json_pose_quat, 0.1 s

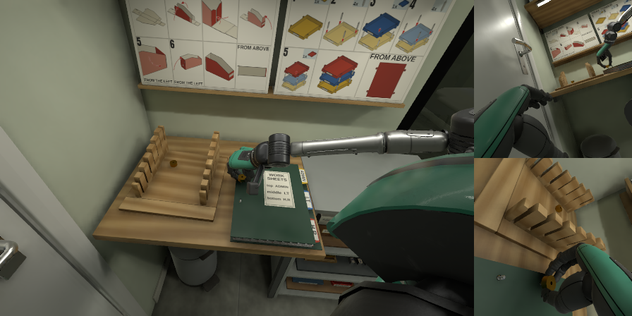R 457 -377 875, 15 -30 -94, 92 40 2, 17, tips 16 31 125, 23 64 126, 6 62 125, -10 43 56, -22 41 51. L 218 199 780, 44 -68 -59, -62 25 -75, 96, tips 15 12 123, 21 -106 124, 4 -106 125, -13 -107 122, -28 -104 102. Base. Head -38 36. Camera 103 -54 1354, 59 -49 -64, -61 -79 5
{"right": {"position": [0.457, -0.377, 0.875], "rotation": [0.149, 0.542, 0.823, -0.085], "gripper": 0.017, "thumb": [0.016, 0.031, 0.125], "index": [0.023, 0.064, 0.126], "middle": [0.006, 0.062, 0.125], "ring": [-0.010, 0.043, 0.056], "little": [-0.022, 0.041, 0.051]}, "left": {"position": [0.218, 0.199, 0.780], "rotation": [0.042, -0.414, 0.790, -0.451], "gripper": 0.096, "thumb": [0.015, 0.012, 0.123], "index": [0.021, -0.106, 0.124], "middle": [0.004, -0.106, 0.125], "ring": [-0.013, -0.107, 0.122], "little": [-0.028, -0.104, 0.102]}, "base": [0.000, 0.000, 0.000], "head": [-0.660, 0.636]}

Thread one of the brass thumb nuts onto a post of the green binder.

{"right": {"position": [0.457, -0.378, 0.871], "rotation": [0.140, 0.542, 0.824, -0.084], "gripper": 0.002, "thumb": [0.018, 0.049, 0.119], "index": [0.022, 0.055, 0.123], "middle": [0.006, 0.054, 0.121], "ring": [-0.010, 0.044, 0.055], "little": [-0.021, 0.041, 0.051]}, "base": [0.000, 0.000, -0.001], "head": [-0.659, 0.636]}
